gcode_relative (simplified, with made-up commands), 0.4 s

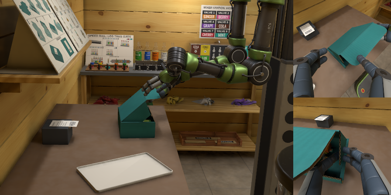R 563 -89 910, 87 22 -44, 28 -96 7, 0, tips 0 -9 144, 12 8 146, -12 7 144. L 523 132 1020, 56 -44 -70, -70 -70 -13, 74, tips 0 46 146, 12 -45 147, -12 -45 147. Base. Camera 646 1706 1422, -6 -96 -27, -100 5 3

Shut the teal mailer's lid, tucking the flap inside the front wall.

T2 G91 G1 X6.1 Y-63.4 Z-23.9 A1.0 B4.1 C-6.5 S74.7
